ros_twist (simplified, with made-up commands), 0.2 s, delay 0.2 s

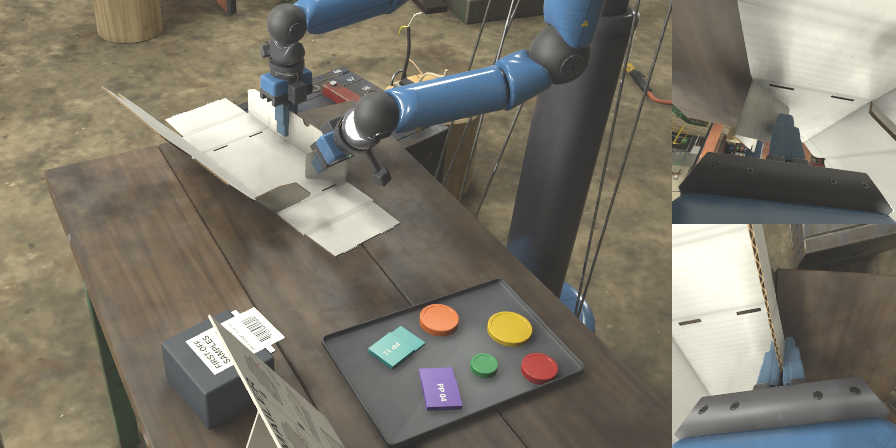R 467 -112 31, 2 0 -100, -92 -38 -2, 7. L 449 66 54, 24 -59 -77, 93 37 0, 0. Base. Camera 826 1276 904, -25 -75 -62, -95 30 3

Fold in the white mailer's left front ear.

right_twist: {linear: {x: 0.000, y: 0.000, z: 0.000}, angular: {x: 0.00, y: 0.00, z: 0.00}}
right_gripper: {position: 0.000}
left_twist: {linear: {x: -0.003, y: 0.015, z: 0.001}, angular: {x: 0.00, y: 0.00, z: 0.00}}
left_gripper: {position: 0.000}
cmd_vel: {linear: {x: 0.000, y: 0.000}, angular: {z: 0.00}}
